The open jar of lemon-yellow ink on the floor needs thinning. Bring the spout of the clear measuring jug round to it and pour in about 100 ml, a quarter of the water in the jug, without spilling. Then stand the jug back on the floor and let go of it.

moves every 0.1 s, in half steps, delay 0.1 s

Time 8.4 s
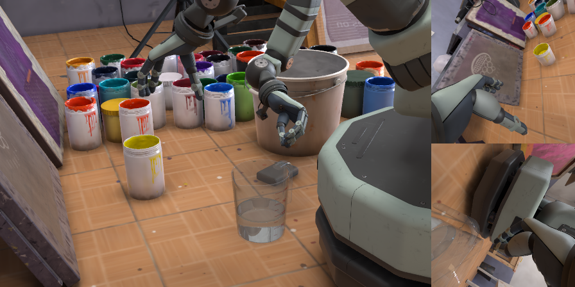C524 R532631539472548417595500468000t512534605i518542605m503541605r490543602e555551586 L478587497500600500590500456081t513510603i518411604m503411605r489410602e520503429

R509512493492472525500e480522473
R507512493493474523500e475526462
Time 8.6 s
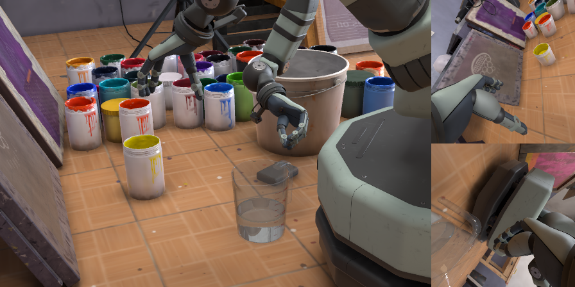C524 R533632538477543413597508478000t512534605i518542605m503541605r490543602e553553584 L478587497500600500590500456081t513510603i518411604m503411605r489410602e520504429

R507514493494480517500e479532465 Le498504500
R505512495497486510500e489526476
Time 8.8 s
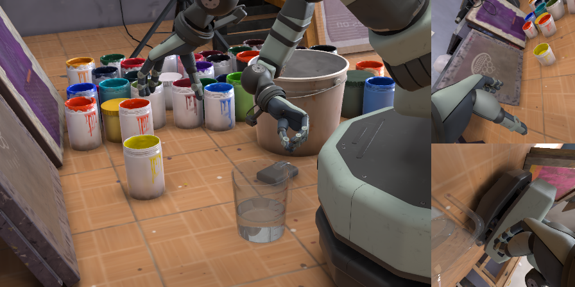C524 R533633537482540410598516487000t512534605i518542605m503541605r490543602e551556580 L478587497500600500590500456081t513510603i518411604m503411605r489410602e520504429

R503504496e493516489
R502502498500498502500e498506498
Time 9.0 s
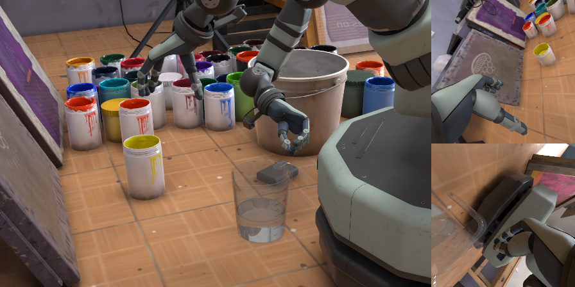C524 R534634537485538409598518491000t512534605i518542605m503541605r490543602e549558577 L478587497500600500590500456081t513510603i518411604m503411605r489410602e520504429

Re500502500
hold
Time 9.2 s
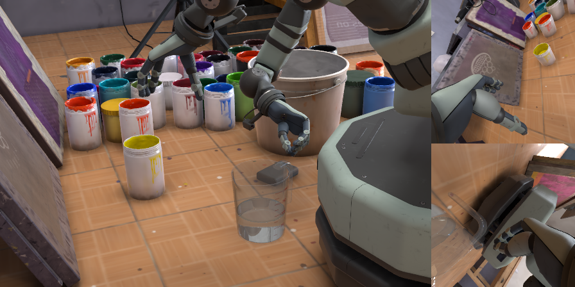C524 R534635537485538409598519491000t512534605i518542605m503541605r490543602e549559577 L478587497500600500590500456081t513510603i518411604m503411605r489410602e519503429

hold
hold
hold
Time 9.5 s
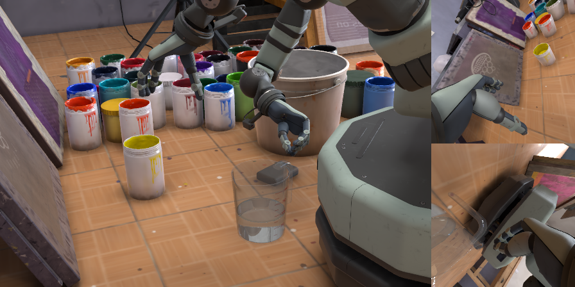C524 R534635537485538409598519491000t512534605i518542605m503541605r490543602e549559577 L478587497500600500590500456081t513510603i518411604m503411605r489410602e520504429

Rt503504499i500501501m500500499
Rt520512496i502523503m499512504r499505502
Rt535523486i504551496m498543506r497527505
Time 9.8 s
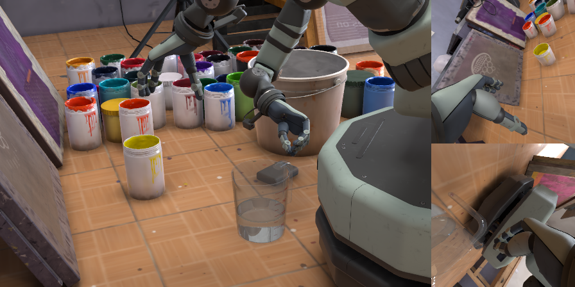C524 R534635537485538409598519491000t514535605i518545606m503542605r490543602e549559577 L478587497500600500590500456081t513510603i518411604m503411605r489410602e520504429

Rt536533474i505565482m499567495r495555497
Rt520537466i502552476m501567480r497567480
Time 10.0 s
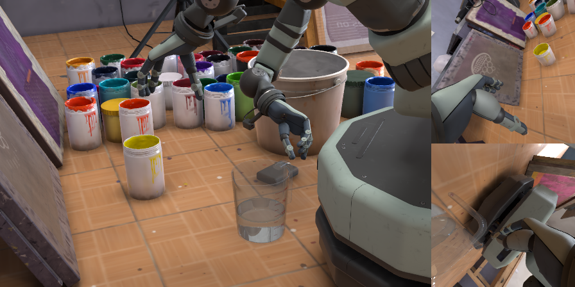C524 R534635537485538409598519491011t540549598i521578607m502568612r487559607e549559577 L478587497500600500590500456081t513510603i518411604m503411605r489410602e520504429

Rt502532469m502543478r499547479
Rt494520481m502523483r501523485
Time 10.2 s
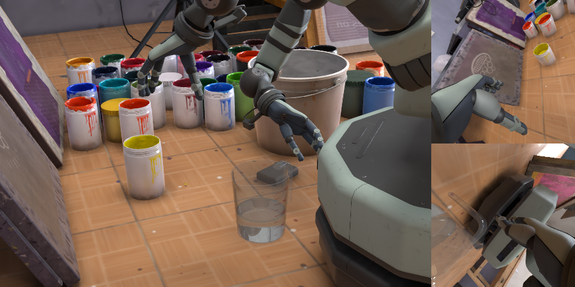C524 R534635537485538409598519491028t555573575i522612590m503613599r485605596e549559577 L478587497500600500590500456081t513510603i518411604m503411605r489410602e520504429

Rt496508492i500500499m501508493
Rt498501500i499486508m500495503r501498501
